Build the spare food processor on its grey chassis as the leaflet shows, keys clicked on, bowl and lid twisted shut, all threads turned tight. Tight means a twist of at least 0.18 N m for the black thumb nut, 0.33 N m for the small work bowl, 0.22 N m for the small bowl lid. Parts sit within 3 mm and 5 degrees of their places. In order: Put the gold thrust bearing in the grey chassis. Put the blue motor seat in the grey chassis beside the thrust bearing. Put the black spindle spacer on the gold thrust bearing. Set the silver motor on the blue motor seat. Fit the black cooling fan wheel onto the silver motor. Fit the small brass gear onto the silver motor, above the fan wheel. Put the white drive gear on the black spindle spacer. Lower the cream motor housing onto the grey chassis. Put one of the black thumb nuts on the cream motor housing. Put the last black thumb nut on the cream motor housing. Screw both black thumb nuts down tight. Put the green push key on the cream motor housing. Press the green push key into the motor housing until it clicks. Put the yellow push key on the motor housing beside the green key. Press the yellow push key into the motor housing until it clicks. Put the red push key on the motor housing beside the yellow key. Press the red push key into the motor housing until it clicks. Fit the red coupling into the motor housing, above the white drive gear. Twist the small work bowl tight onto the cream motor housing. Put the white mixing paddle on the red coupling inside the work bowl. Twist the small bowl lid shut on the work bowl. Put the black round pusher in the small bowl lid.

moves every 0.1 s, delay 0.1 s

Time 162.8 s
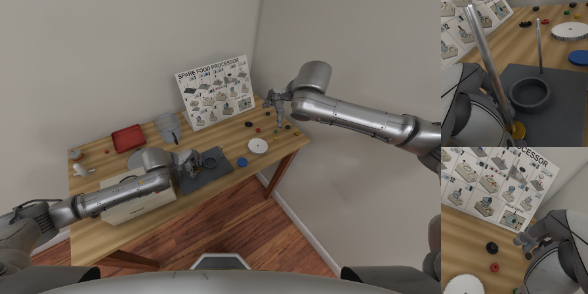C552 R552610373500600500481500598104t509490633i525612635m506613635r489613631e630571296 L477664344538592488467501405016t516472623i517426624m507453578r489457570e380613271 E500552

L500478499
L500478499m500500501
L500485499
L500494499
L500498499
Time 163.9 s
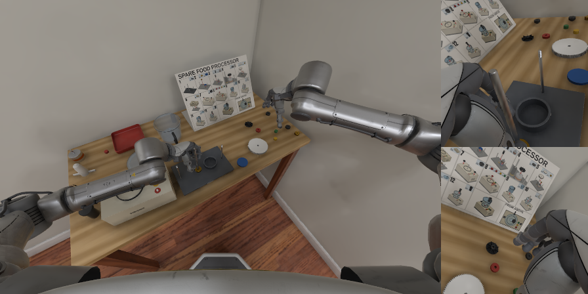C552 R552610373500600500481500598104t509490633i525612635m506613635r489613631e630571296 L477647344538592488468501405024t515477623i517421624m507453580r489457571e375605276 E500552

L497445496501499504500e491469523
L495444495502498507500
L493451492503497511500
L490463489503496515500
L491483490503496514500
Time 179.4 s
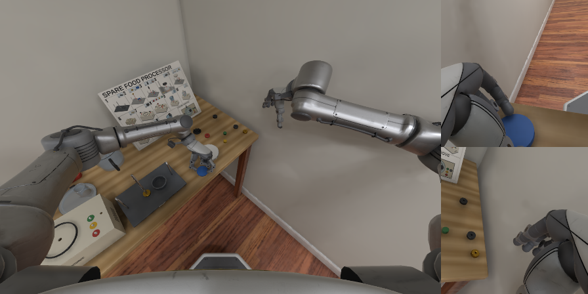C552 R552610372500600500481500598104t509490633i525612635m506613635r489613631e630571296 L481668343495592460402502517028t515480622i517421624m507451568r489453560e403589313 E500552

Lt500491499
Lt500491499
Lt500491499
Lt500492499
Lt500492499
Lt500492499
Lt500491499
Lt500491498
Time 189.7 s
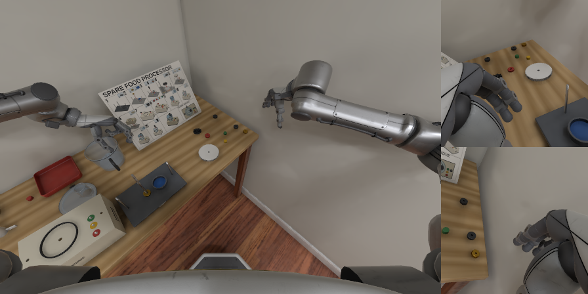C552 R552610373500600500481500598104t509490633i525612635m506613635r489613631e630571296 L402624351530592473430502429046t513482634i526418636m507421635r489457571e352547268 E500552

L462496523501482502500t501496500i500504500
L463496523500483502500t500500499i500501500m500501500
L463496523500483503500t501492499i500504499m500504499r500500499e503499506
L464497523501483503500t500499500i500501500m500500499r500500501e503498508
L463497524501483502500t500498500i500502500m500501500r500500501
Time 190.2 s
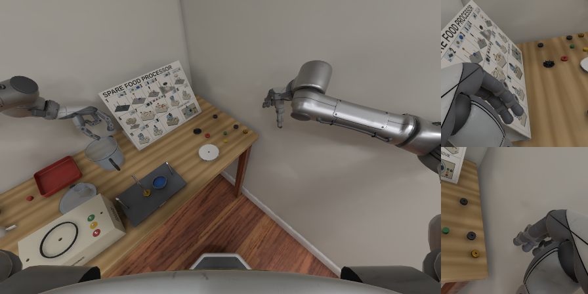C552 R553610373500600500481500598104t509490633i525612635m506613635r489613631e630571296 L381622365534593484457500410035t514475633i526423635m507425635r489457571e352547269 E500552

L463501523501483502500t500501501i500499501m500498501r500500501
L463507523501482503500i500499500
L467517521501484503500
L473528518501487502500
L482535512500491501500
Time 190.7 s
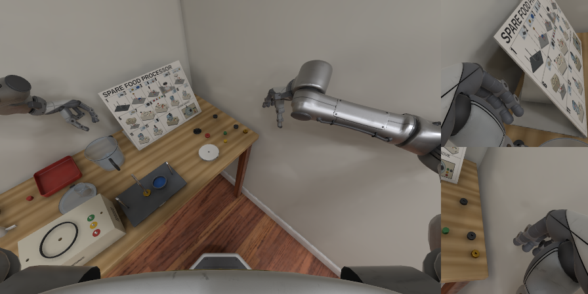C552 R552610373500600500481500598104t509490633i525612635m506613635r489613631e630571296 L362627378535594495486500401036t514476634i526423635m507423636r489457572e355553275 E500552

L492534505500495501500
L499524501
L501511499501499502500
hold
hold
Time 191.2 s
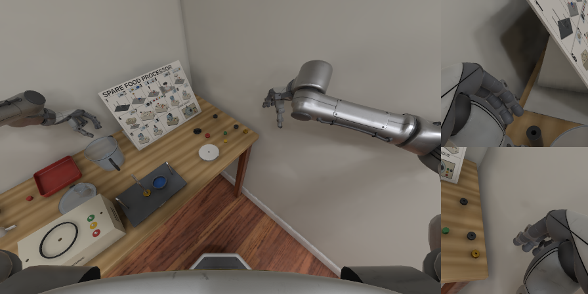C552 R553610372500600500481500598104t509490633i525612635m506613635r489613631e630571295 L358639381534594498493500400036t514476634i526423635m507423636r489457572e357559278 E500552

L502499499500500500500
hold
hold
hold
L502498498
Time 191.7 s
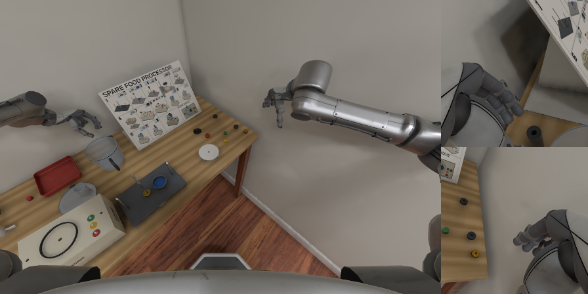C552 R553610372500600500481500598104t509490633i525612635m506613635r489613631e630571296 L358640381534594498493500400036t514476634i526423635m507423636r489457572e357560278 E500552

L502497498
hold
hold
hold
L507510504e507507512
L512521510
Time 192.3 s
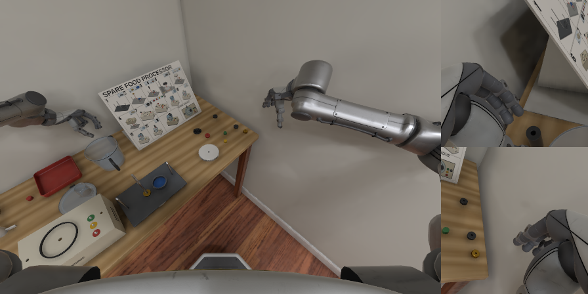C552 R553610373500600500481500598104t509490633i525612635m506613635r489613631e630571296 L358640381534594498493500400036t514476634i526423635m507423636r489457572e357560279 E500552

L514526513
L513526512
L509522507
L504518502
L502516499
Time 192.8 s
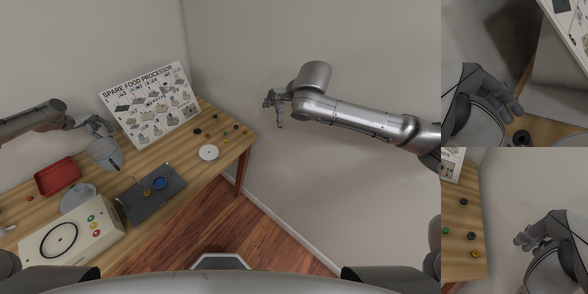C552 R552610372500600500481500598104t509490633i525612635m506613635r489613631e630571295 L364654387534594497493500400036t514476634i526423635m507423636r489457572e364570286 E500552

L501515498
L501515498
L501514499
L502508499
hold
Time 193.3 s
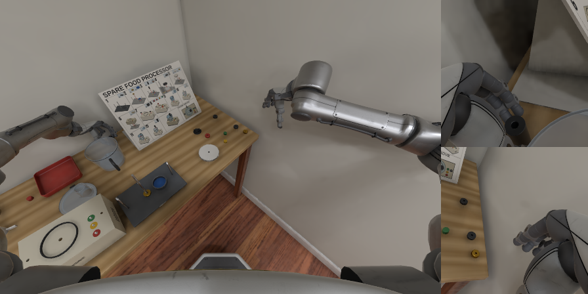C552 R552610372500600500481500598104t509490633i525612635m506613635r489613631e630571296 L364662387534594497493500400036t514476634i526423635m507423636r489457572e367577288 E500552

hold
hold
L501499499t500497500i500502500m500502500
L501499499t501494500i500505500m500506500
Lt501494500i500505500
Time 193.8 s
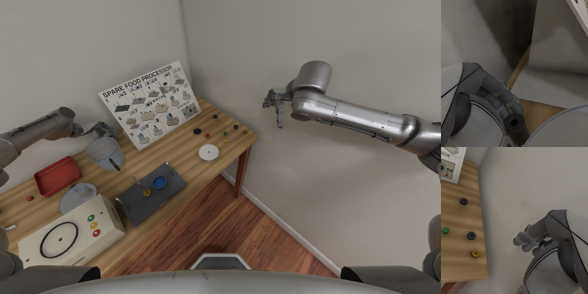C552 R553610372500600500481500598104t509490633i525612635m506613635r489613631e630571296 L364663387534594498493500400034t514474634i526424635m507424636r489457572e367577288 E500552

Lt501495500i500505500m500506500
Lt501495500i500505500m500506500
Lt501496500i500505500m500506500
Lt500500499i500505500m500501500
Li500505500m500500499
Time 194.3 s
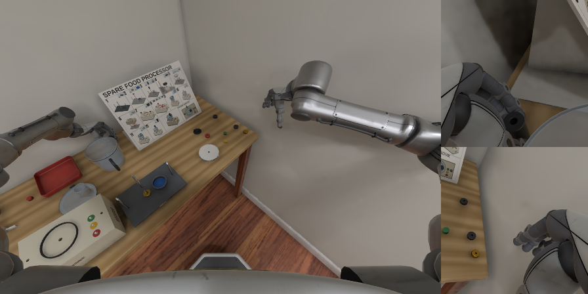C552 R552610372500600500481500598104t509490633i525612635m506613635r489613631e630571296 L364663387534594498493500400020t515468635i526432636m507432636r489457572e367577288 E500552

Li500506500
Lt500497500i500501500m500503499
Lt501493499i499501499m500505499r500499497
Lt501493499i499500499m500504499r500500497
Li499502499r500500497
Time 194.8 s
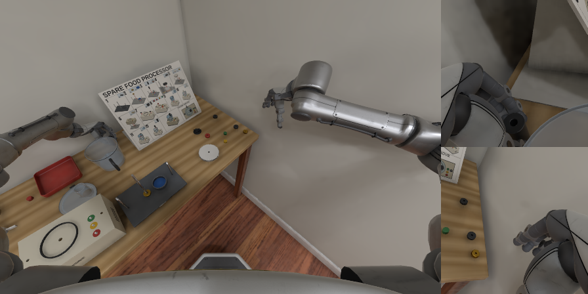C552 R552610372500600500481500598104t509490633i525612635m506613635r489613631e630571296 L364663387534594498493500400019t515469634i526434636m507433636r489456570e367577288 E500552

Lr500500497
Lr500500497
Lr500499497
hold
L501496499
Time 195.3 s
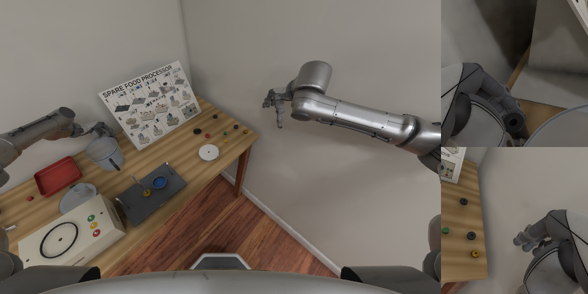C552 R552610372500600500481500598104t509490633i525612635m506613635r489613631e630571296 L364663387534594498493500400019t515469634i525434635m507433636r489456565e367577288 E500552

L501484499
L502469499e490478497
L502456498e487467494
L503449497t500493498i500503499m500504498r500500499
L505446497500501500500t500492498r500499498
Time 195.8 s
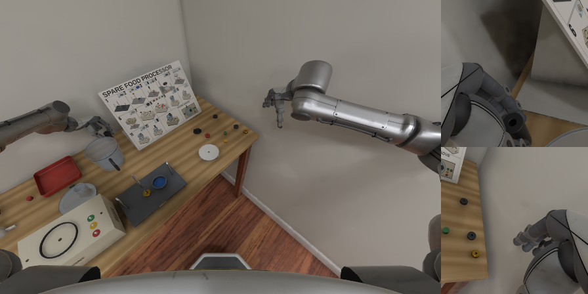C552 R553610372500600500481500598104t509490633i525612635m506613635r489613631e630571295 L364649387534594498493500400019t515469634i525434635m507433636r489455565e361563284 E500552

L506447497t500492498m499505498
L507447497500502500500t500492498r500499498
L510447496t500492498
L514448495500502499500t500492498e496471494
L517449494500503499500
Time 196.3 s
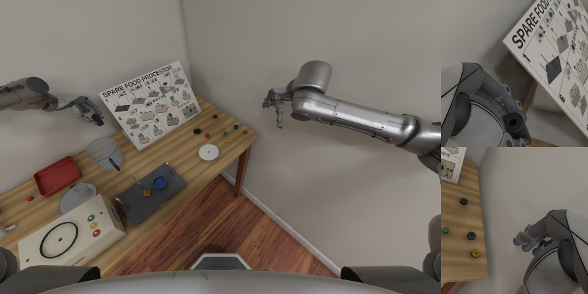C552 R553610372500600500481500598104t509490633i525612635m506613635r489613631e630571296 L368621385533594497491500400018t515468634i526435635m506433635r489454562e356546277 E500552

L521451492499504500500t500492498
L526455490499504500500t500492498
L533462488500505499500t500492498
L540470485500507499500t500493498
L545481483500508500500t500493498
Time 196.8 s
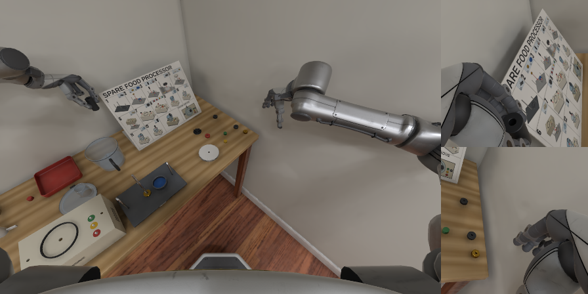C552 R552610372500600500481500598104t509490633i525612635m506613635r489613631e630571296 L381599380533594495484500401018t515468634i526435635m506433635r489454562e354535271 E500552

L549490482500508500500t500492498
L550495482499508499500t500492498
L550497482499508499500t500492498e502497503
L550499482500509499500t500492498e503497506
L550500482500509499500t500492498
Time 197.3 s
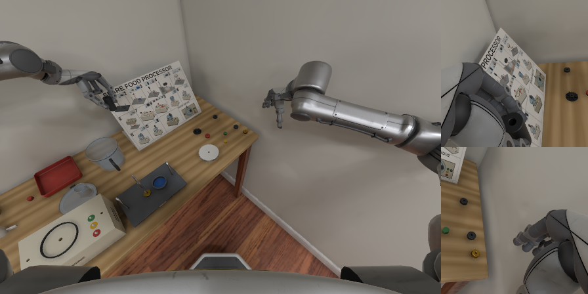C552 R552610373500600500481500598104t509490633i525612635m506613635r489613631e630571296 L407594371532594490469500405018t515468634i526435635m506433635r489454562e354532270 E500552

L548508482500508499500t499492498
L544519483500507500500t499492498
L537530486500506500500t499492498
L531539488500505499500t499494499
L523545491500503499500t499494499i499502500m500504499r500500501
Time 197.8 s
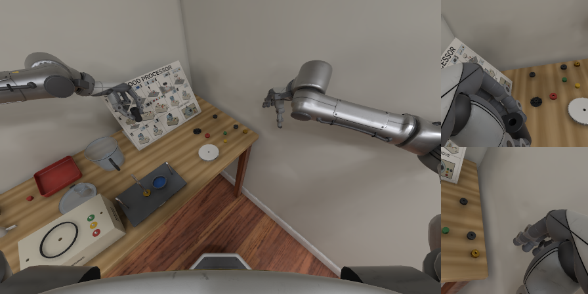C552 R552610373500600500481500598104t509490633i525612635m506613635r489613631e630571296 L429604363530594485457500410018t515468634i526435635m506433635r489454562e355538276 E500552

L516548493500502499500t499493499
L511549494500502500500t499492498e505528514
L507549496t499492498i500503499m500505498e506526512
L504543497t499492498r500500499e506527510
L502534498501500500500t499493498
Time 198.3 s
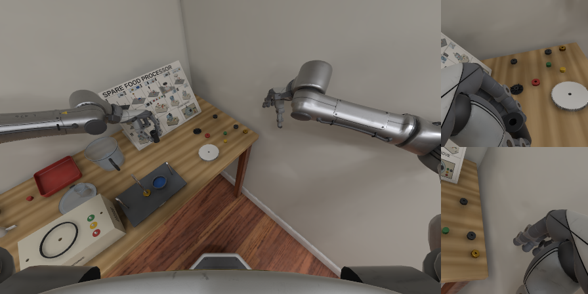C552 R552610373500600500481500598104t509490633i525612635m506613635r489613631e630571296 L436630360530594483454499411018t515468634i526434636m506433636r489454563e358552281 E500552

L500518498t499493498
L500506498t499494498
Lt499494499i500502499m500504498
Lt499495499r500500501
Lt499494499m500504499r500501502
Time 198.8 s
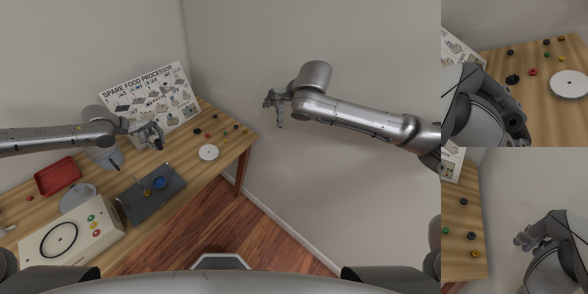C552 R552610372500600500481500598104t509490633i525612635m506613635r489613631e630571296 L436638360530594484454500411018t515469634i526435635m507433635r489454562e358556281 E500552

Lt499494499i499501500
L500499499t499494499
L499500499t499494499
Lt498494498
L500499499t498494498
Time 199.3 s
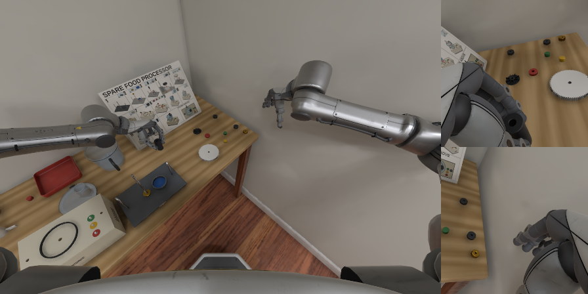C552 R552610373500600500481500598104t509490633i525612635m506613635r489613631e630571296 L436638360530594484454500411019t515469635i525434636m507433636r489455564e358556281 E500552

Lt498494498
Lt498494499
Lt498494499 B498502505
Lt498494499 B493509518
Lt498494498 B486517535
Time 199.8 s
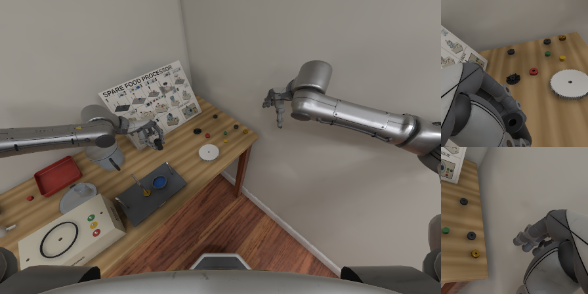C552 R552610372500600500481500598104t509490633i525612635m506613635r489613631e627571296 L435638360530594484454499411019t515469634i525434636m507433636r489455564e355556279 E500552

Lt498494498 B479524550
Lt498494498 B475528559
Lt498494499 B474529560
Lt498495499 B477526555
Lt498494499 B482520543
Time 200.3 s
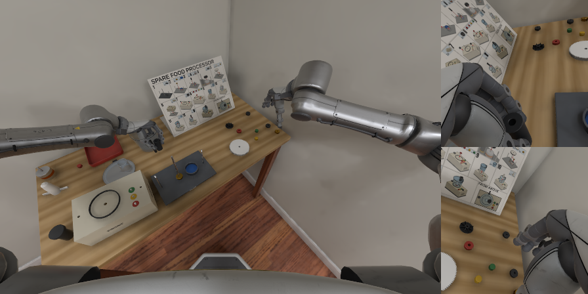C552 R553609372500600500481500598104t509490633i525612635m506613635r489613631e629571297 L436638360530594484454500411019t515469634i525434636m507433636r489455564e357556278 E500552

Lt498494499 B490512526
Lt498494498
Lt498494498
Lt498494498
Lt498494499
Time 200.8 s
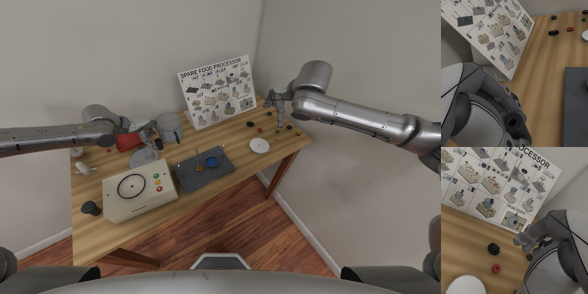C552 R553610373500600500481500598104t509490633i525612635m506613635r489613631e630571295 L436638360530594484454500411019t515469634i525434636m507433636r489455564e358556281 E500552

Lt499494499
Lt499494499
Lt499494499
Lt499494499
Lt499494498
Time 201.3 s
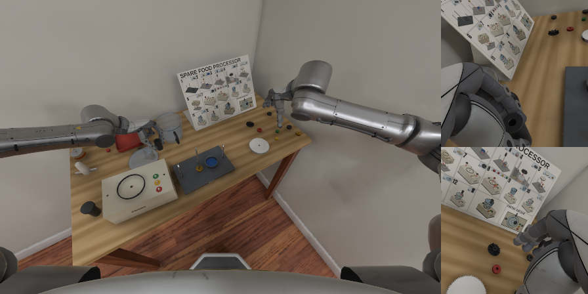C552 R553610373500600500481500598104t509490633i525612635m506613635r489613631e630571296 L436638360530594484454500411019t515469634i525434636m507433636r489455564e358556282 E500552

Lt498494498
L505495497500501500500t498494498m500504498
L514488494500505500500t499494499
L525480491500508500500t499494499
L534474489500510500500t498494499
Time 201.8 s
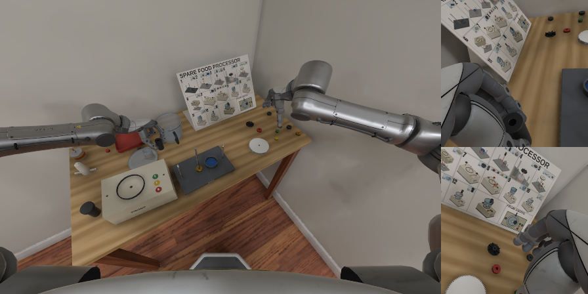C552 R553610373500600500481500598104t509490633i525612635m506613635r489613631e630571296 L440635358529594483450500414019t515469634i525434636m507433635r489455564e359554283 E500552

L540470487500511500500t498494498
L541470486500511500500t499493498i500502499
L540470486500511500500t499492498m500505498r500500499
L540471486500511500500t498492498r500499499
Re499500501 L542474486500512500500t498492498e517492525
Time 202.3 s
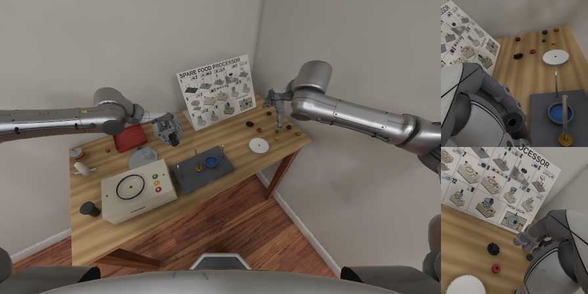C552 R552610373500600500481500598104t509490633i525612635m506613635r489613631e630571296 L460620352525594478433500425018t515468634i526435635m507433635r489455563e364550292 E500552

L543481486499512500500t498492499r500499499e520493527
L536493488499510500500t498494499
L522509492500506500500t498495499i500501500m500504499
L510515495500503499500t498494499r500501501
L502510497t498494499
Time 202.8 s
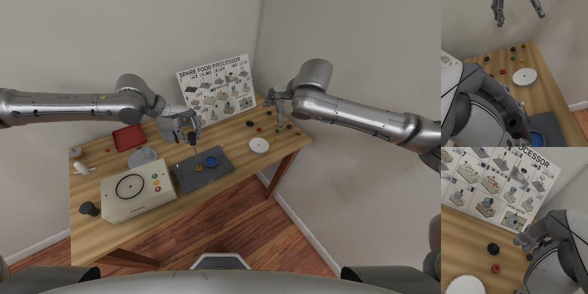C552 R552609372500600500481500598104t509490633i525612635m506613635r489613631e630570296 L477616346520594473422499438019t515469635i526434635m507433636r489454562e371550301 E500552

Lt498494499
Lt498494498r500500501
Lt498494498
Lt498495499
Lt498495499m499505498
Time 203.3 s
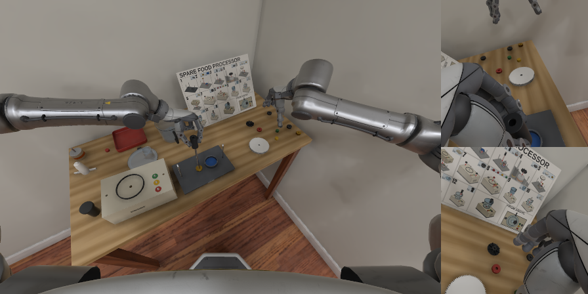C552 R552609372500600500481500598104t509490633i525612635m506613635r489613631e630570296 L477617346521594473422500438019t515468634i526434636m507433636r489455564e371551301 E500552

Lt498495499
Lt499494499
Lt499494498m500504498
Lt498494498
L500500498t498494498
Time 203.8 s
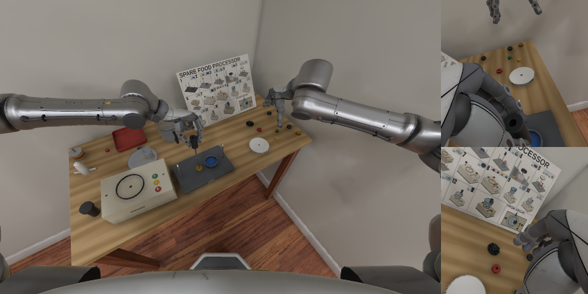C552 R552609372500600500481500598104t509490633i525612635m506613635r489613631e630570296 L477617346521594473422500438019t515469634i526434636m507433636r489455564e371551301 E500552

Lt498494499
Lt498494499
Lt498494499
Lt498494499
Lt498494499
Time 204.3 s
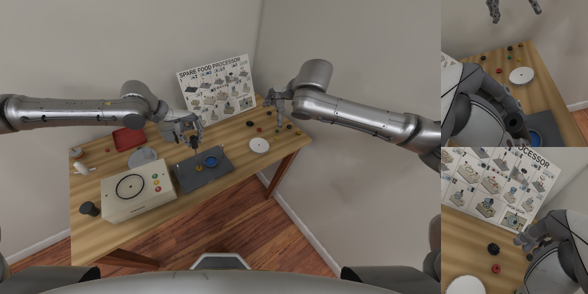C552 R552609372500600500481500598104t509490633i525612635m506613635r489613631e630570296 L477617346521594473422500438019t515469635i526434636m507433635r489455564e371551301 E500552

L500500498501500501500t498494499
L500501498502500503500t498494498
L501502498502500502500t498494498
L501504498t498494498
L500505499t498494499
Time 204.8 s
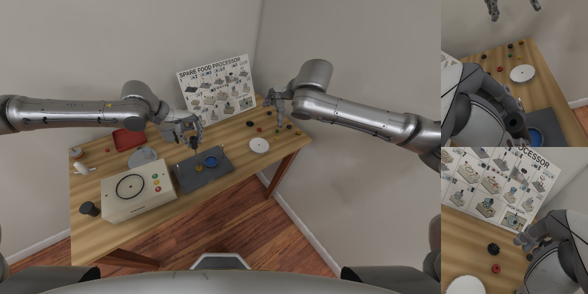C552 R552609372500600500481500598104t509490633i525612635m506613635r489613631e630570296 L477618345519595475422499438019t515469634i526434636m507433635r489455564e371552301 E500552

L499505499t498494499
Lt498494499
Lt498494499
Lt498494498
Lt498494498
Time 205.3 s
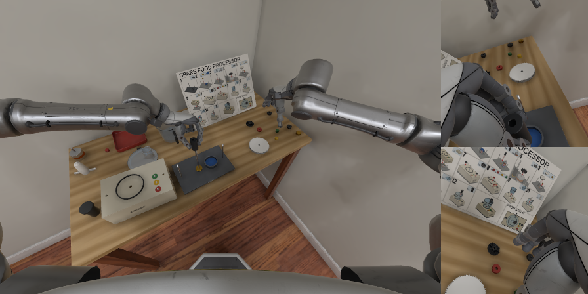C552 R552609372500600500481500598104t509490633i525612635m506613635r489613631e630570296 L477620345519595475422499438019t515469635i526434636m507433635r489455564e371553301 E500552

L500501499t498494498
L500511499t498495499
L500522498t498495499
L500530498t498495499
L500533499t498494499
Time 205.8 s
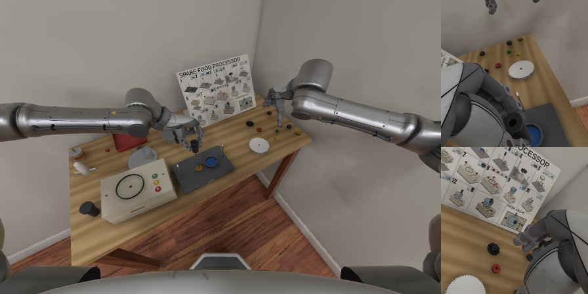C552 R552609372500600500481500598104t509490633i525612635m506613635r489613631e630570296 L477627345519595475422499438019t515469634i526434636m507433635r489455564e372559301 E500552

L500534499t498494498
L499534499t498493498i500502499m500505498
L500534498t498492498r500500499
L499533498t498492498
L499529499t498492498i499502500r500499498
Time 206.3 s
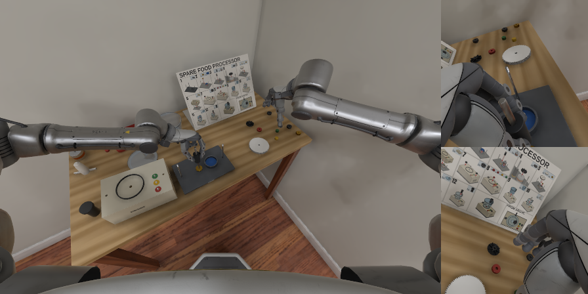C552 R552609372500600500481500598104t509490633i525612635m506613635r489613631e630570296 L477646345519595475421499438018t515468634i526434635m507433635r489455564e375571300 E500552

L499524499t498493498e507512501
L500517499t498493498m500506498
L500510498t498493498
L500505498t498494498m500505498
Lt498495499i500502499r500501501
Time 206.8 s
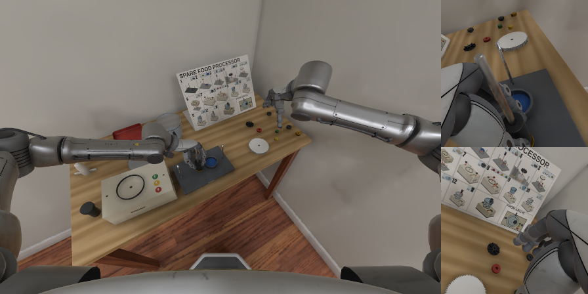C552 R552610372500600500481500598104t509490633i525612635m506613635r489613631e630571296 L477657345519595475422499438018t516468634i526434636m507433635r489454562e377577300 E500552

L500499499t498495499
Lt498495499r500501502
Lt499496499i500501500m500504499r500500501
Lt499498500m500501500
Lt500501500i499500500m500499500r500500499
Li500499500
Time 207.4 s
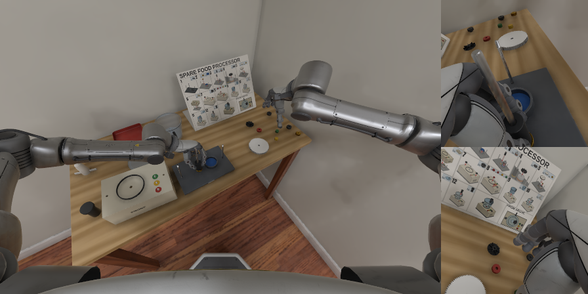C552 R552610372500600500481500598104t509490633i525612635m506613635r489613631e630571296 L477657345519595475422499438020t515469634i526434636m507432636r489455564e377577300 E500552

Lt500501500m500499500r500500499
Lt500501500i500498500m500499500
Lt500503500i500497500m500497500
Lt499506500i500492500m500494500r500500502
Lt499504500r500501505
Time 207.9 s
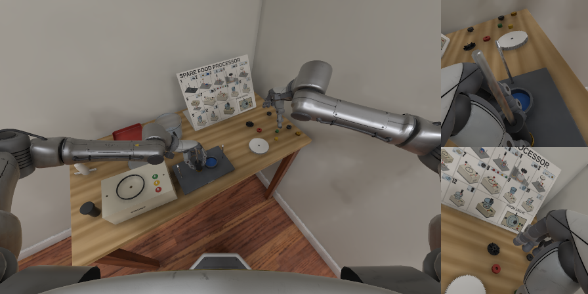C552 R552610372500600500481500598104t509490633i525612635m506613635r489613631e630571296 L477657345519595475422499438025t515472634i526431636m507429636r489455563e377577300 E500552

Li500495500r500501506
Lr500501505
Lr500501504
L500498499t500499500
L500486499
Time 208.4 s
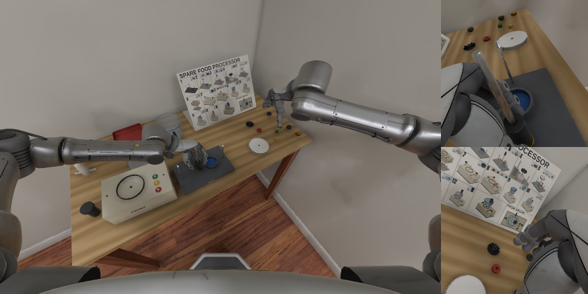C552 R552610372500600500481500598104t509490633i525612635m506613635r489613631e630571296 L477657345519595475422499438034t514475634i526425636m507425636r489457570e377577300 E500552

L500472499
L500466499
L500468498
L500479498
hold
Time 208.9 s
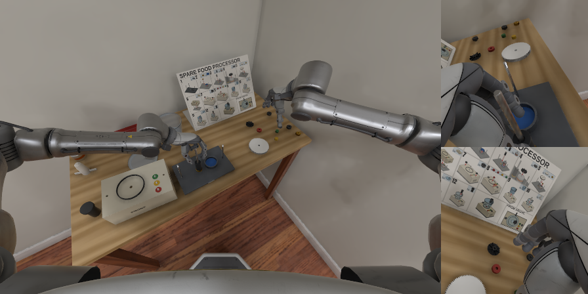C552 R552610372500600500481500598104t509490633i525612635m506613635r489613631e630571296 L477643346519595476422500438033t514474634i526425636m507425636r489457571e374569300 E500552

hold
hold
L500483499
L499466499t499504500i500496500m499496500
L496455499t499507500i500493500m499493500
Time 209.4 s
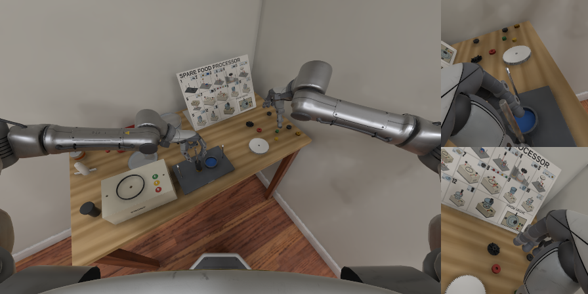C552 R552610372500600500481500598104t509490633i525612635m506613635r489613631e630571295 L477638345519595475422500438033t514474634i526425636m507425636r489457571e373564300 E500552

L494450499500500501500t498510500i500490500m500490500
L489447500500499501500t498511500i500489500m500489500e493460497
L483449501500499501500
L474455502501498501500
L465464503501497501500
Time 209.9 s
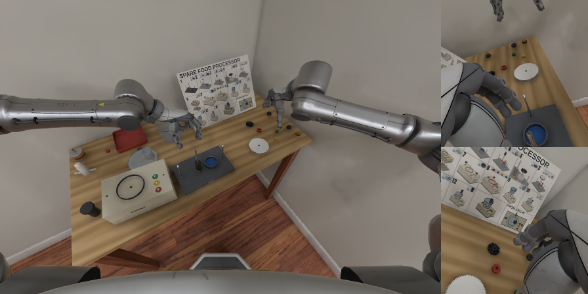C552 R552610372500600500481500598104t509490633i525612635m506613635r489613631e630571296 L471612346518596477423499437060t512487635i526411636m507411636r489457571e366545295 E500552

L456479503501497502500
L450492504502496503500
L448504505502496503500
L448510505501496502500
L449513504501496502500e489494477
